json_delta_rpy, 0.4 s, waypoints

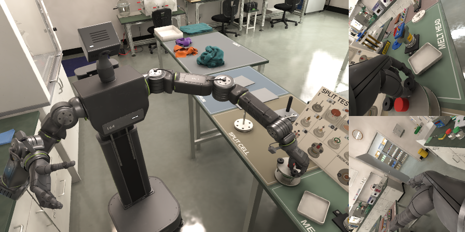R 475 -272 409, 69 73 5, 71 -65 -27, 81, tips 13 -10 103, 18 89 104, 3 90 105, -11 90 102, -24 88 86. L 673 470 93, 0 0 -100, -95 -33 0, 5, tips 1 -26 105, 23 -50 106, 6 -38 62, -8 -35 55, -18 -33 50. Base. Camera 936 -198 852, -70 39 -60, 54 84 -8

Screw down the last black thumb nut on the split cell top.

{"right": {"position": {"x": 0.3, "y": 0.6, "z": 0.0}}, "left": {"position": {"x": 0.1, "y": 0.5, "z": -0.4}, "grip": 0.12, "thumb": {"thumb_x": -2.2, "thumb_y": 3.9, "thumb_z": -0.5}, "index": {"index_x": 3.2, "index_y": -4.6, "index_z": -0.5}, "middle": {"middle_x": 0.0, "middle_y": -0.1, "middle_z": 0.0}, "ring": {"ring_x": 0.0, "ring_y": 0.0, "ring_z": -0.8}, "little": {"little_x": 0.1, "little_y": 0.0, "little_z": 0.1}}, "base": {"forward": 0.3, "left": 0.1, "turn_left": 0.0}}
